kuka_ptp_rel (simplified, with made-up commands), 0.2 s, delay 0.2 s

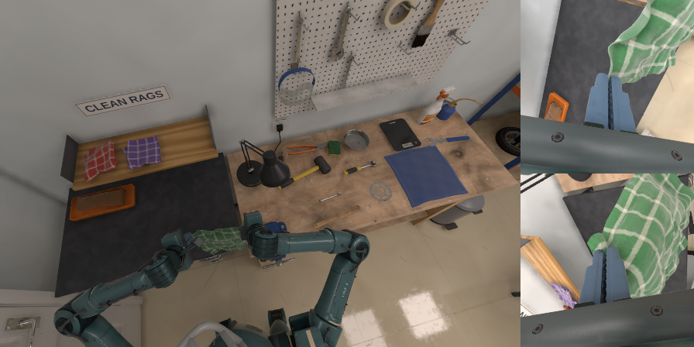R joints 110 41 -65 115 -93 99 -14, 442 -122 414, 59 15 -80, -81 9 -58, 2. L joints 115 34 -72 112 88 -97 -7, 442 85 414, 59 -12 -80, -81 -11 -58, 2. Torso joints 473. Base. Camera 186 -136 1218, 47 -8 -88, -24 -97 -4

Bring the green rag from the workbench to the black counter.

R: PTP_REL {A1 -0.17, A2 0.27, A3 0.02, A4 -0.04, A5 -0.03, A6 -0.15, A7 -0.27}
R: GRIP(0.0)
L: PTP_REL {A1 -0.02, A2 -0.32, A3 -0.13, A4 -0.30, A5 -0.11, A6 0.01, A7 -0.03}
L: GRIP(0.1)
SET_base({forward -0.4, left 23.0, turn_left 0.01})
